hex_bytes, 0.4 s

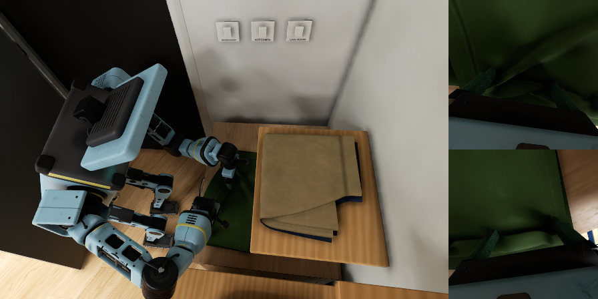R -167 1176 336, 5 100 -1, -39 1 -92, 110. L -78 1176 555, 6 100 -2, -28 0 -96, 110. Base. Camera 1817, -9 86 51, 99 10 0

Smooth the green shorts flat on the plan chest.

76982F7F98067FC7D900A76E8167FC80581984600A800800800
